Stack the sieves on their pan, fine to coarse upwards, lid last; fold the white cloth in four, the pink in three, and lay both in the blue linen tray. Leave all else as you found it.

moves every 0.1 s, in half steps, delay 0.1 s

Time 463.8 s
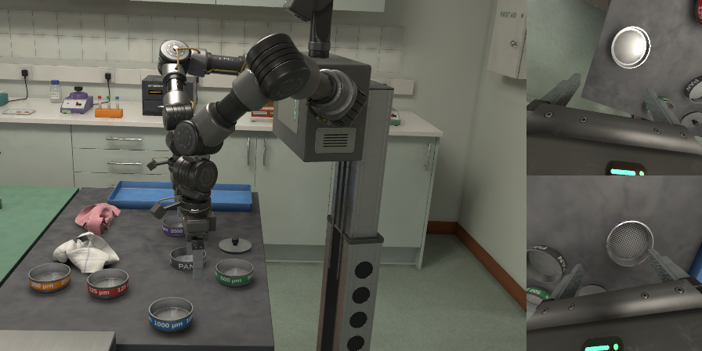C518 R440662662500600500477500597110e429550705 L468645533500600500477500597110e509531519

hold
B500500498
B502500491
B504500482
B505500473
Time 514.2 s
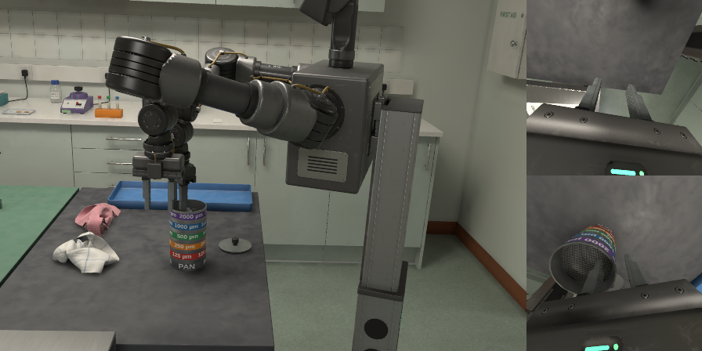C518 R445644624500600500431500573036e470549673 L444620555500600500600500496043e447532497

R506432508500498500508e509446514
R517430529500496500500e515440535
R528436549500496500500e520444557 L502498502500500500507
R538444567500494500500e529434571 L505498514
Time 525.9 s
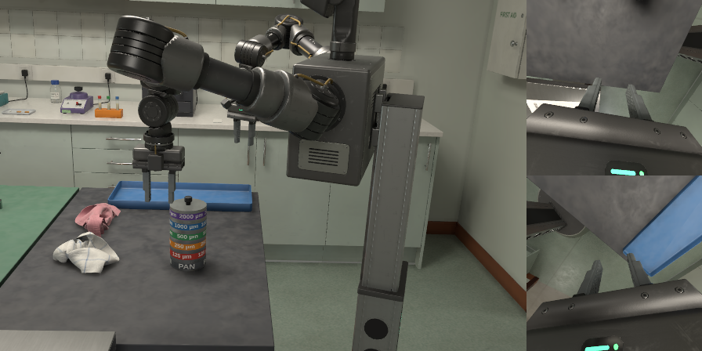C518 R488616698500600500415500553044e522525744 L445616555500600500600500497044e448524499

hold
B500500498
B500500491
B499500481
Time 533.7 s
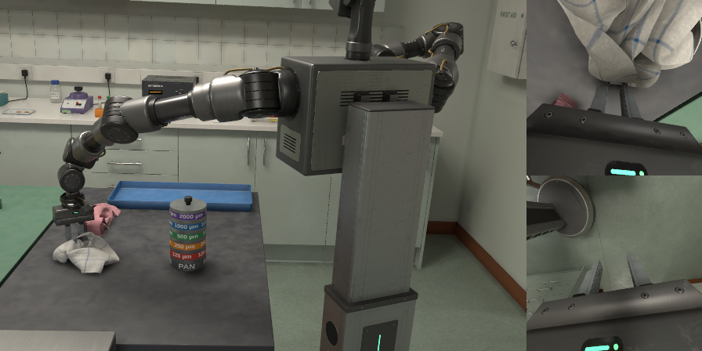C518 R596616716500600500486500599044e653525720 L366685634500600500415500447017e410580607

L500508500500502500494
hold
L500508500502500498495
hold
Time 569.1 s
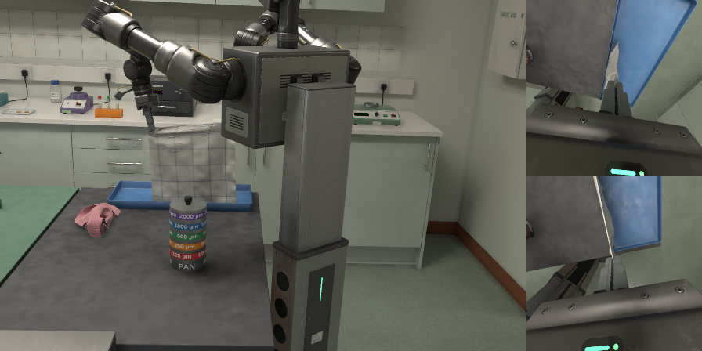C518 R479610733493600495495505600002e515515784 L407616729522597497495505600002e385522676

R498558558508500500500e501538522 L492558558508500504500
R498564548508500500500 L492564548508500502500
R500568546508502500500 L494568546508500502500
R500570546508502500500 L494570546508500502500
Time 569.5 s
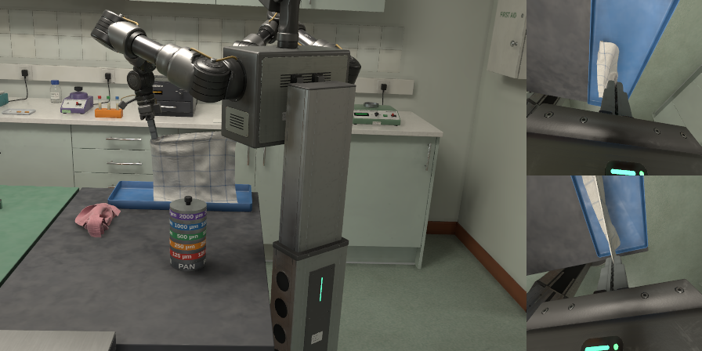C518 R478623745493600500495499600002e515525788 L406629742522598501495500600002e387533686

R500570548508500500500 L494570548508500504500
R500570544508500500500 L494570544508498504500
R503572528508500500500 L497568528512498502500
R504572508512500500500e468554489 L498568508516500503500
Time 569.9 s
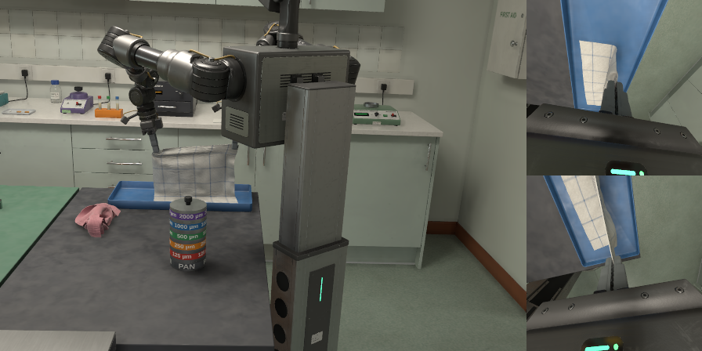C518 R478639755492600505495494600002e514538791 L406644751521598506495494600002e388544692

R503570484514500501500e447550466 L497562486520500503500
R501564466516500501500 L495554470524500503500
R503564460516500501500 L497552462524500503500e462536441
R505562460516500501500 L499552460524498503500e466538441
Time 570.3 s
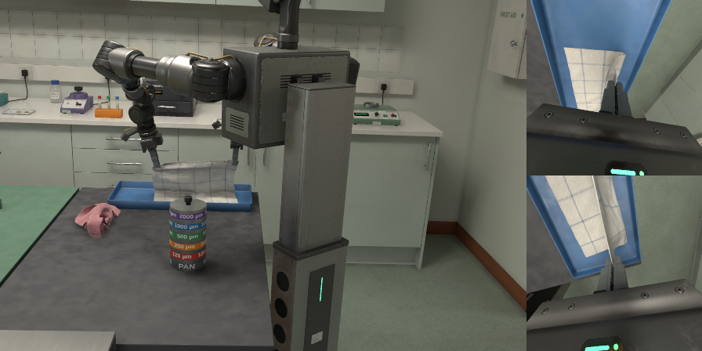C518 R478654751492598515495484599002e501549783 L406657748520596521495480598002e382554682

R505562460514500501500e444566442 L501552464524498503500
R505564460514500501500e456588440 L501552464524500503500
R505564460516500501500e460588438 L499552464522500503500
R505564460516502501500e461576430 L499552462522500501500
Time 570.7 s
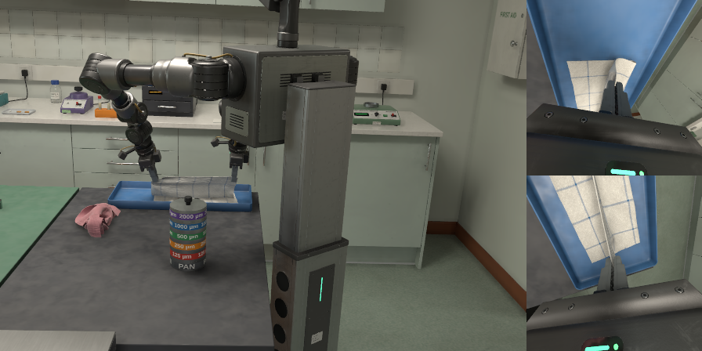C518 R479667742491596525495474596002e491566771 L406669740519591536496464593002e376564670

R503560460514500501500e465566423 L499550464524500501500
R503556462514500501500 L499546466522498503500
R503542472510500500500 L499536474516498503500
R503528482506500500500e495540468 L501522484512500502500e501520482
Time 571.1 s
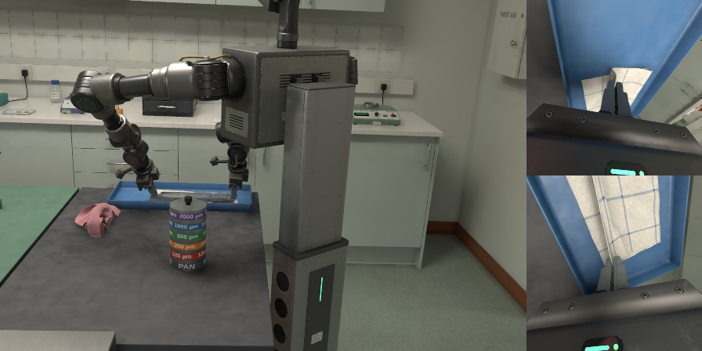C518 R479680734491593535495465593002e485579756 L406679732519585550495450587002e374575659

R504514492e503526486 L500510494
hold
hold
hold
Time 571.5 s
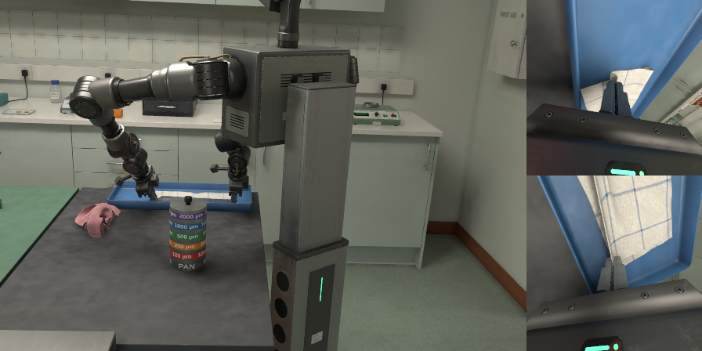C518 R479682732490592537495463593002e485581754 L407681731518582554496446584002e374575658

hold
R502496508498500498500 L498500502494498500500
R499484516496498498500 L496490508490496500500
R497466528492496498500 L495474520484494497500
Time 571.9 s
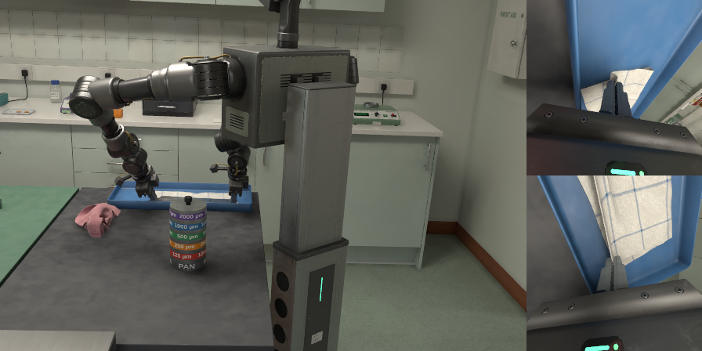C518 R479681733491593536495463593002e486580757 L407680731518583552495448585002e374574659

R495450540488494498500 L495456530478494495500e503456538
R494438550484492495500 L495444536472492495500e506456544
R494432556484490495500 L495438538470490495500e514448561
R494432560484492495500 L495438540470490497500e521438573
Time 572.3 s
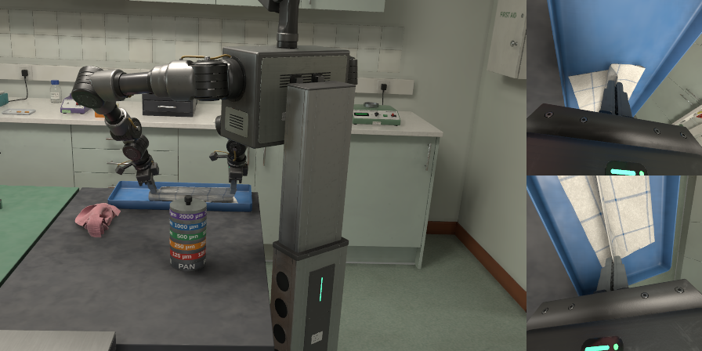C518 R478669742491596527489472595002e494566774 L406671737519590538489463592002e376564669

R492436562484494497500 L492442542470494497500e527446577
R490444564484496497500 L492448542472496497500
R490450566484498499500 L492452542476498499500
R490454564486500499500 L495458540478500501500
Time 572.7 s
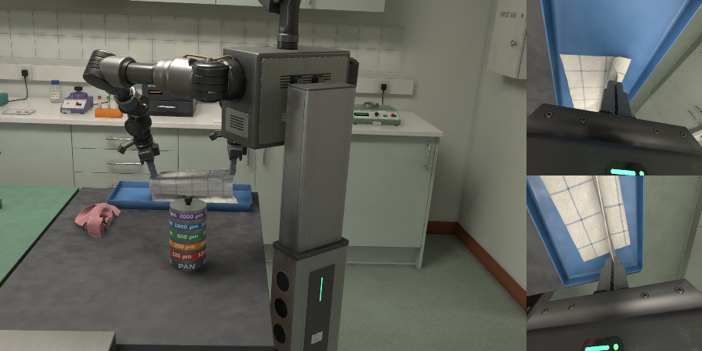C518 R476658754492598517485482597002e505556786 L404661744520595522484481597002e380556680

R492460558488500500500 L497466536480500499500
R494472542492500500500 L497476526486500499500
R495486524494500500500 L497486514
R498500504500500500500 L498500498
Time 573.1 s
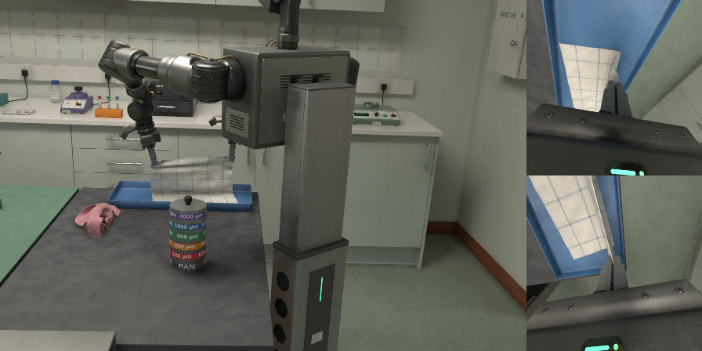C518 R475649767492599507484492598002e519549796 L404653753520598508484495599002e389550693

R503514486504500500500e480504487 L501514486506500500500
R507532470510500500500e465518479 L505530474514500501500
R509546460514500501500 L507540464520500501500
R512554452514500501500 L507546460522500501500
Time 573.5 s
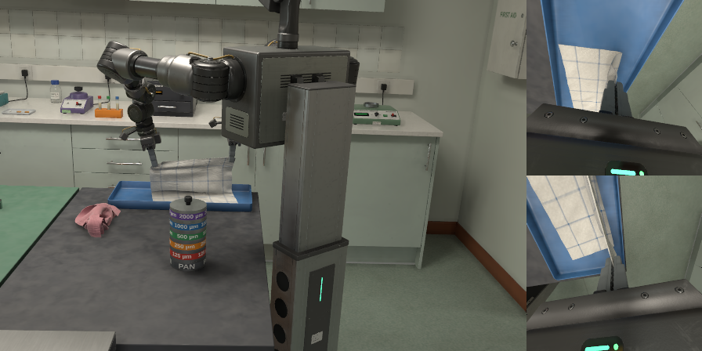C518 R475654763492599512485487598002e512553792 L404657749520597514485489598002e384554686

R514556450514500501500 L510548458524500501500
R514554452514500501500 L510548458524500503500
R514554452516500501500 L510548456524500503500
R514554454516500501500 L510546458524500501500
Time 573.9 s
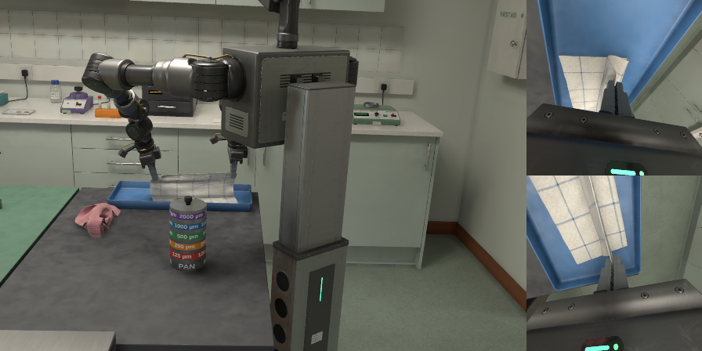C518 R478666753492597522485477596002e500565781 L406667740519593531485472595002e377563672

R514554454516500501500e447554426 L509546460524500501500
R512552454514500501500 L509546460522500501500
R512548456514500501500 L507544462522500503500
R511538468510500500500 L507534472518500503500
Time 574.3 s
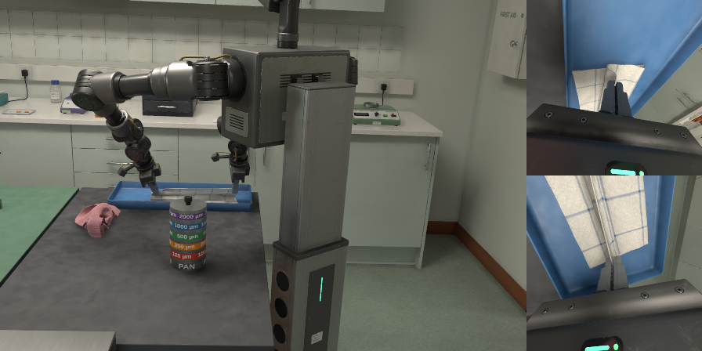C518 R480678742491594533485466593002e490577766 L408677731519587546485456589002e374574658

R507524480506500500500 L505522482510500500500
R504512492 L502512492504498500500
hold
L500508496
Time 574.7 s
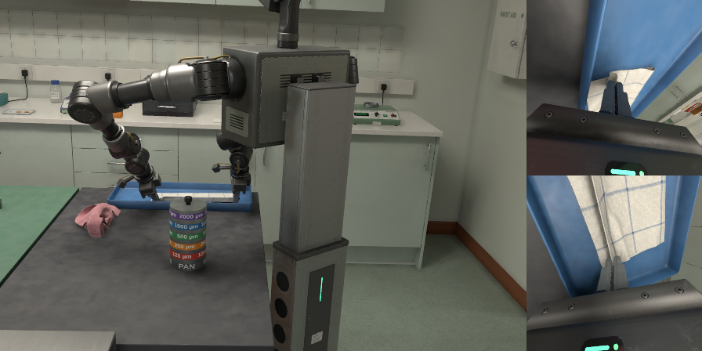C518 R481682739491592537485462591002e489581761 L409681728518583553485449585002e374578653

hold
hold
hold
hold
R498492508 L498502504492502500500
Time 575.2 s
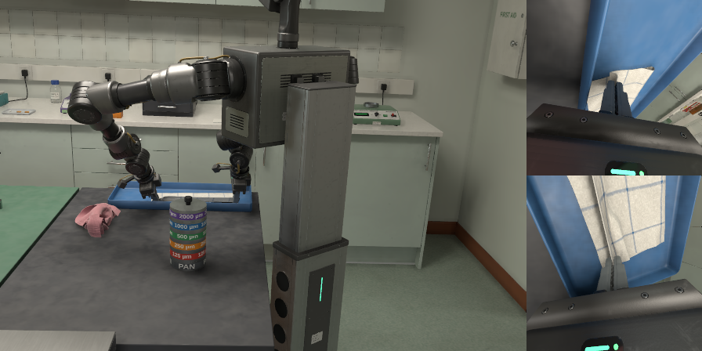C518 R481682739491592537485462591002e489581761 L409680728518583553485449584002e374578653

R495480516494500500500 L496492512486502499500
R493462532488500498500 L493474526478500499500
R490446548482500497500 L490456542474500499500
R486434560480500499500e556422596 L488446554468502499500
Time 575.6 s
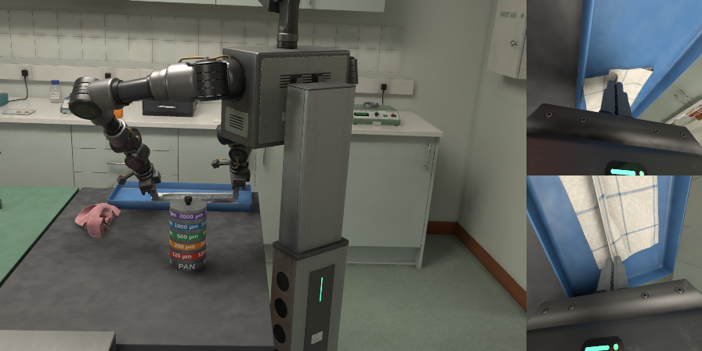C518 R480676743492594532484467593002e494573772 L408677732519588544485458590002e375571663

R486432566478500499500e569418595 L488444560464502499500
R485440572480500499500 L488448562466500499500
R485448572482500499500 L486456562470500499500
R483458569482500499500 L486462562474500499500
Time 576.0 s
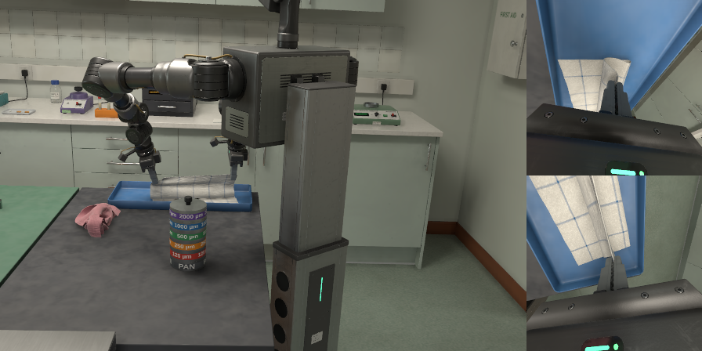C518 R477663758492598517484482597002e509558790 L406666745521595522485481597002e382560684

R485464568484500499500 L488466558478500499500
R492476552490500500500 L492478542484500501500
R495486532494500500500 L497486526490500502500
R498496504500500500500 L498496504498500502500
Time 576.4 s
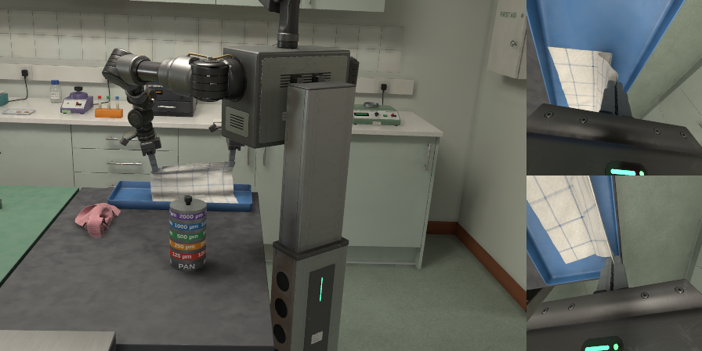C518 R474656771493599507484491598002e520553797 L404660756521598507485496599002e392557698

R503506480504500500500 L501506482508500500500
R508518454510500500500 L503518462516500501500
R510526438514500501500 L508528448522500501500
R515534430518500501500e428526447 L510534442526500501500
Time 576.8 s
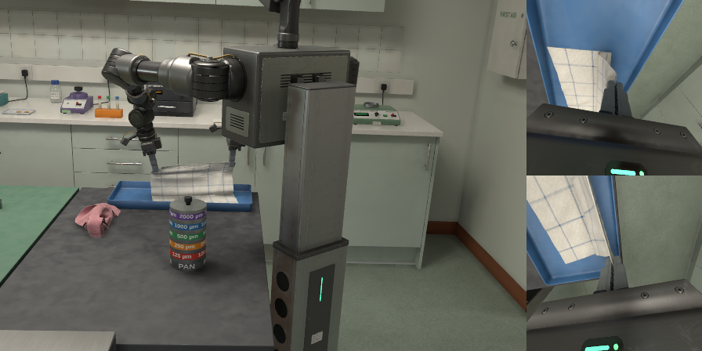C518 R475658765492599512484487598002e513557793 L404662751520597514485489598002e385558688

R515540430518500501500 L512536442528500501500
R514542440516500501500 L512536450526500501500e463532417
R514542448514500501500 L510536458524500501500e474532433
R512546456514500501500 L509536466522500501500
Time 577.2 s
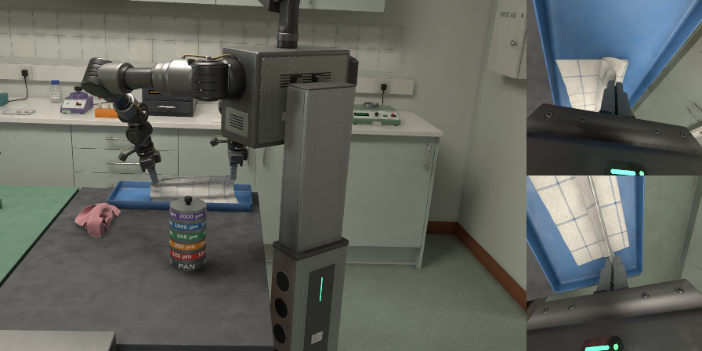C518 R478667751492597524484475596002e499565780 L406670740520593533486470594002e377565671

R511548462514502501500 L511538470520500501500
R511550462512500500500 L509540472520500501500
R511548464512500500500 L507540472520500503500
R509536472510500500500 L505530478516498503500
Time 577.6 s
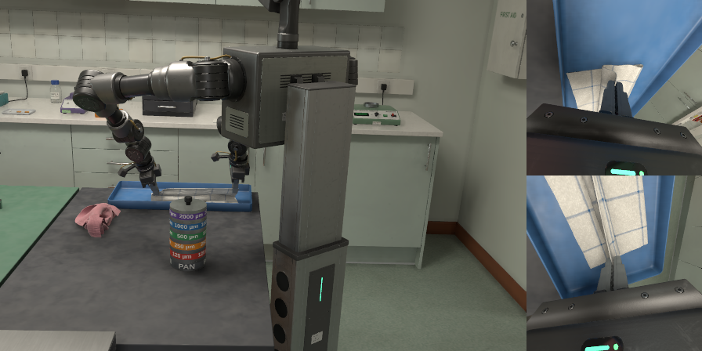C518 R480676744491594532485467593002e492574769 L408677734519588544486458590002e375572662

R505524480506500500500 L505518486510498500500
R504512492 L502512490
hold
R500500502500500500500
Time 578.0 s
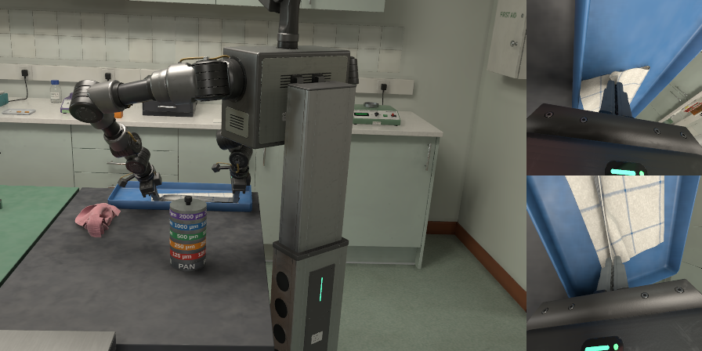C518 R481682739491593537485462591002e489581761 L409680731518583553486449585002e374578656

hold
hold
R500492500498500500500 L500500498494502500500
R498478502494502500500 L500488498488502500500
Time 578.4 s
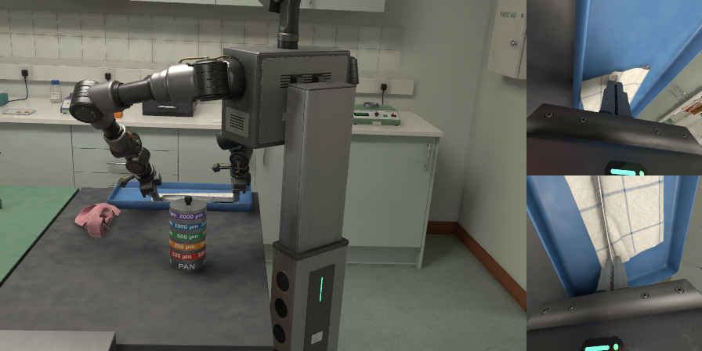C518 R481682739491593537485462591002e489580762 L409680731518583553486449585002e374577656

R498456504488504500500e509456532 L498466500482504501500
R498436504484506499500e512434544 L498442504476506501500
R498416502480508501500 L496424502470508501500
R498406500478508501500 L496414500466508501500
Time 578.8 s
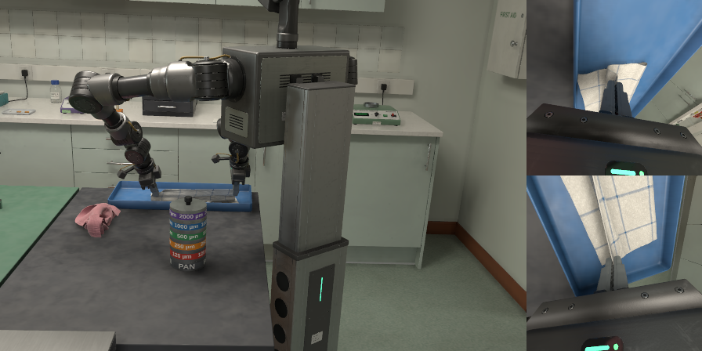C518 R480670740492596528488471595002e492568771 L409672731520590540489462592002e374565663

R496404496476508499500e530398549 L498410496466508503500
R496406492476508499500e531396537 L496410494466508503500
R497408484480506499500e533410533 L496414490472506501500
R499416480484502499500e529428523 L497418486478502499500
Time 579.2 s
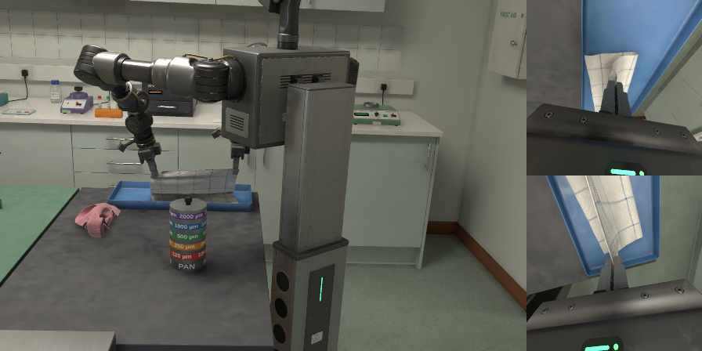C518 R480649738492599512494488599002e499547780 L408653730520597517495484599002e377547672

R501420478488502500500e522432509 L499422484484500499500
R501420474490502500500 L499422482488500500500
R499420472492500498500 L501422478488500500500
R499422470492500498500 L501424476488500500500
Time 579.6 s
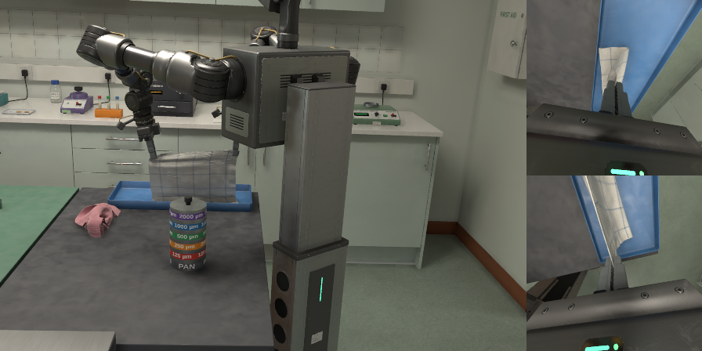C518 R479632733493600503495496600002e503532781 L407636726521598506495495600002e378534670

R501424468490500500500 L501426478488500500500e512442490
R501424470490500500500 L499426480488500500500e516442493
R503428472490500500500 L501430480488500500500
R503434474492500500500 L503438480488500500500
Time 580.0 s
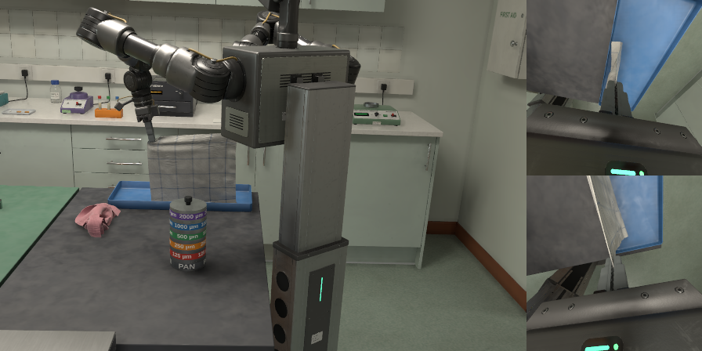C518 R479615727493600497495503600002e508520780 L407620722521598498495503600002e381522667

R501452480494500500500 L501454486
R499470486496500498500 L498472492496500500500
R498486494 L498488496
R500496500498500500500 L498496500
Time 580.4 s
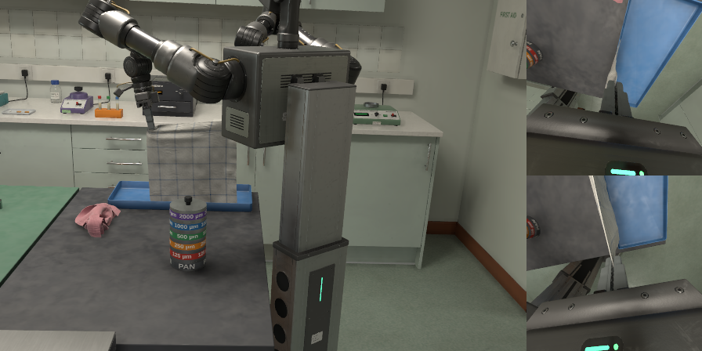C518 R479605723494600493495506600002e510515779 L408611719521597493495508600002e383518666

hold
hold
hold
hold
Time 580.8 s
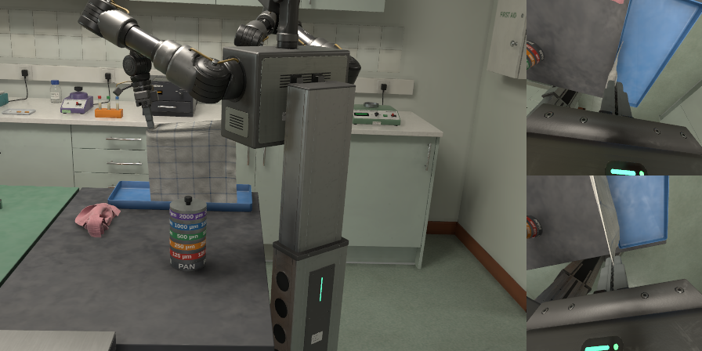C518 R480605723493600493495507600002e510515779 L408611719521597493495508600002e383518666

hold
hold
R500500500
hold
